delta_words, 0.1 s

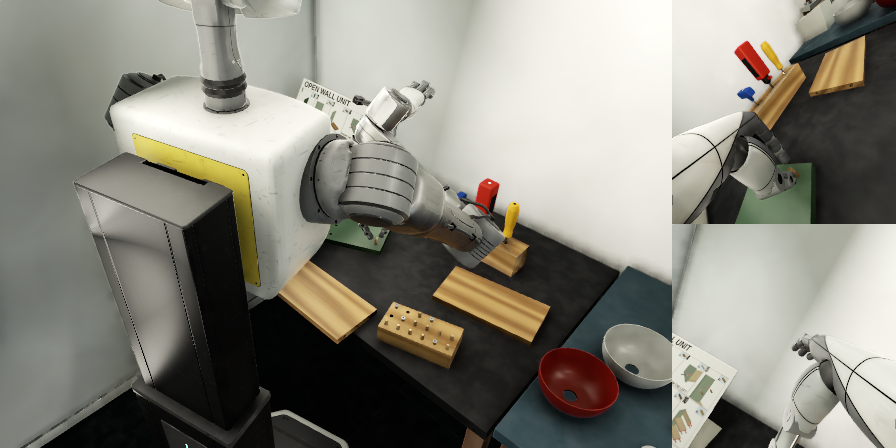R 180 627 1268, 7 85 53, 57 -47 68, 104, tips 6 -36 117, 25 138 116, 7 138 116, -12 139 112. L 117 932 1158, 8 100 2, -98 9 -16, 5, tips 16 -36 134, 17 -66 135, 7 -47 78, -11 -44 71. Base. Camera 1736, 0 61 79, 100 0 0

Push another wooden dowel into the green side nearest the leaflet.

R right 0t500499499i500500500m500499501 L left 10 up 7 near 1 tipnear 1 tipleft 3 close 1t500500500i500500500m500500501r500500500 B500500500
